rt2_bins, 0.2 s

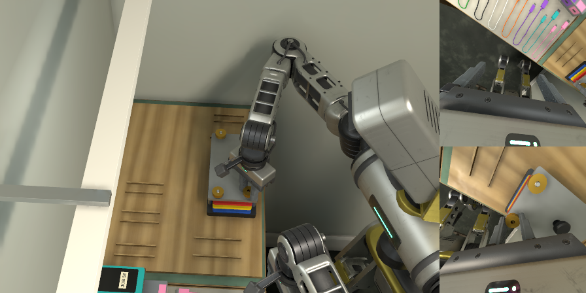R 275 -286 928, 0 0 -100, 40 -91 0, 27. L 347 75 1075, 0 0 -100, 0 -100 0, 110. Base. Camera 655 486 2103, -23 -60 -76, -95 31 4

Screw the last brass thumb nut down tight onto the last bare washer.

0 128 128 125 128 128 128 253 128 128 128 128 128 128 0 128 128 128
